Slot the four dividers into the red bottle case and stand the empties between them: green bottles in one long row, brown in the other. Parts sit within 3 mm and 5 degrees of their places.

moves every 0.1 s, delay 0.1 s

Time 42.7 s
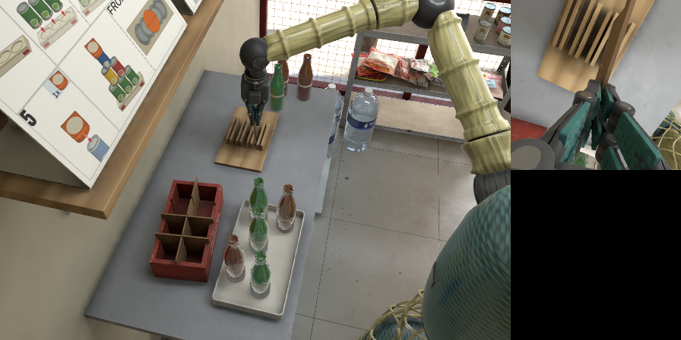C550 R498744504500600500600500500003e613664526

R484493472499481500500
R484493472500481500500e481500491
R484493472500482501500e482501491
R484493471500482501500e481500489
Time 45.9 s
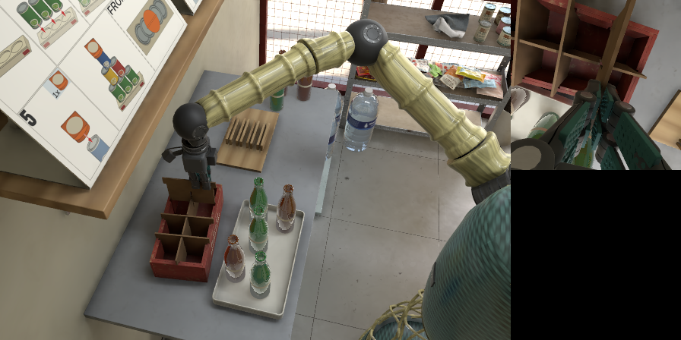C550 R462745443501600501513499599003e568672497

R500525500
R500531500e495514505
R500529500e495515505
R500524500
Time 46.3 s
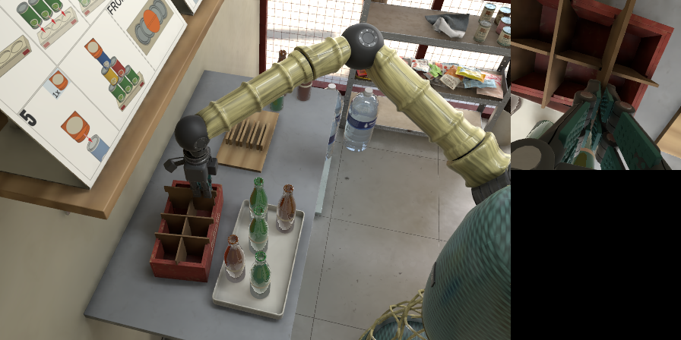C550 R462757443501600501513499599003e565677498

R501516499
R501510499
hold
R500501500
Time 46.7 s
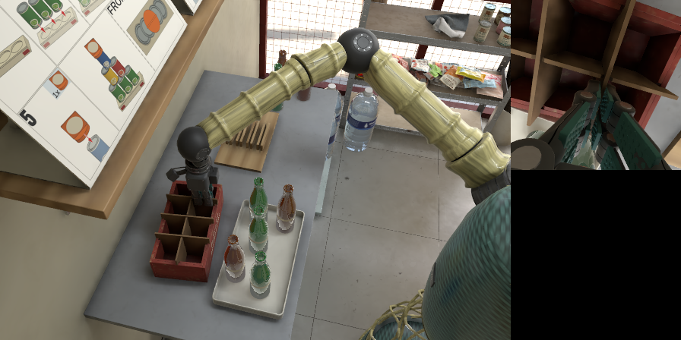C550 R462763442501600501513499599003e565679498

hold
hold
R500500500500500500516
R500499500
hold
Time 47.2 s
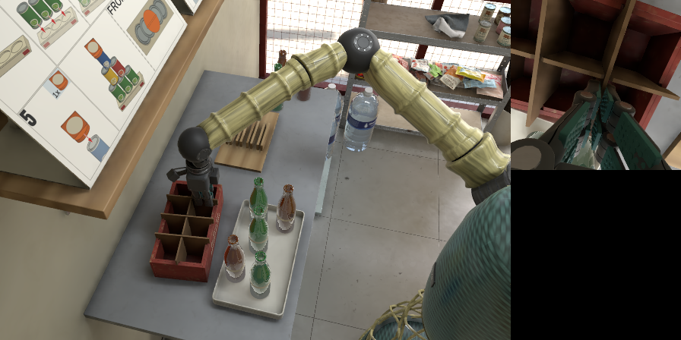C550 R462763442501600501513499599013e565679499

hold
R500499500
hold
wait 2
R500489500
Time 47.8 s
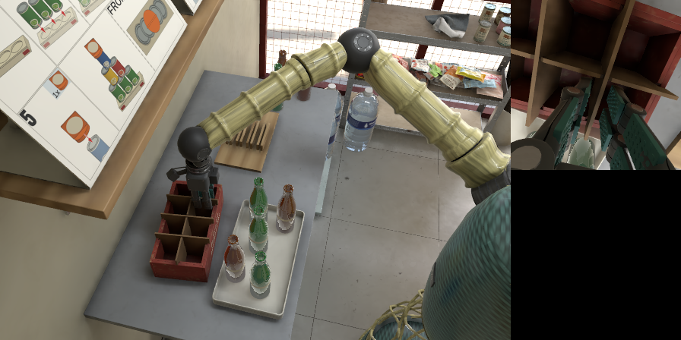C550 R462763443501600501513499599022e565679499

R501479502e506493502
R506473508500501501500e512490507
R512474518501502502503e520487514
R518479531502503504500e529487523
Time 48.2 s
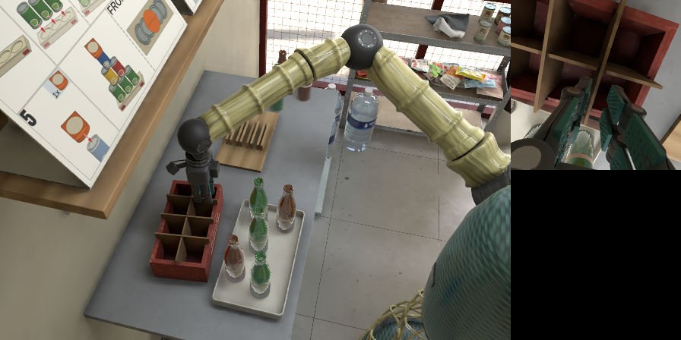C550 R464754445500600501514499599022e570674502

R524486540502505505505e537489530
R528491545502505505500e541492533
R528492546502505505505e542494532
R527492545502505505500e543496530
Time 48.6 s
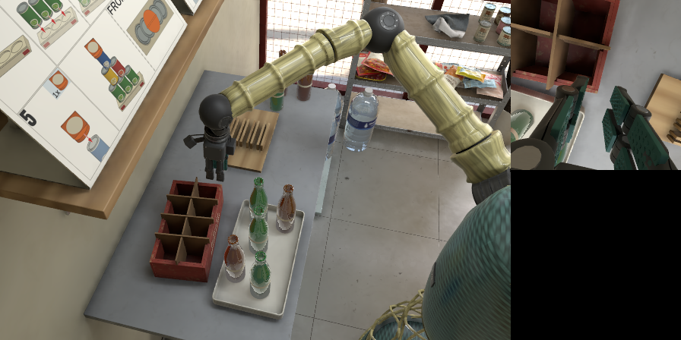C550 R475748463492600504521497598033e588670516

R527492545503505505505e543498528
R527491545503505505500e544500527
R527491546503505505504e544502525
R527492546503506505500e545505524
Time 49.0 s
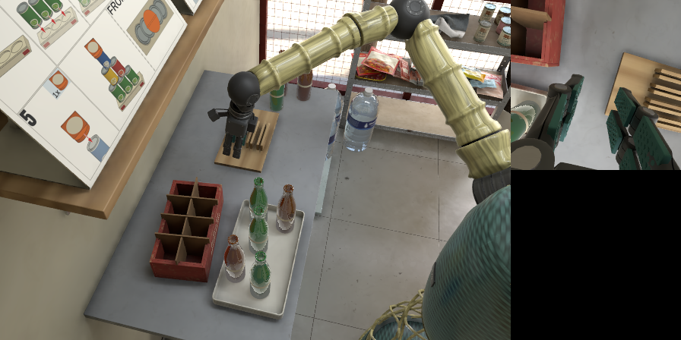C550 R487745483484598509528496596044e608670528

R527492545502506505500e545507523
R527492545502505505503e545509522
R527492545503505505500e545511520
R527491546503505506500e545515519
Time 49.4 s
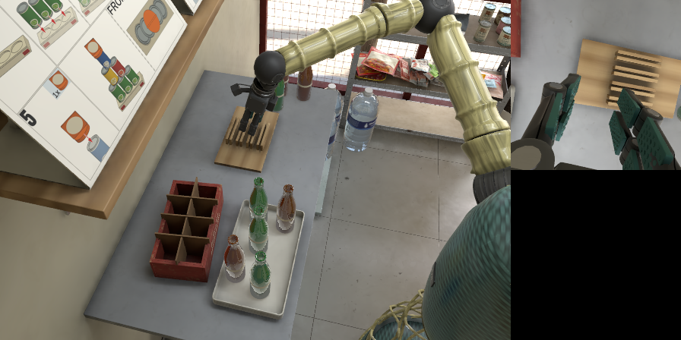C550 R499742504476596513536496593048e628675538

R528491545503505505500e544516517
R528491545503505505500e543518515
R527492545503505505500e542521514
R527492546503506505500e541523513
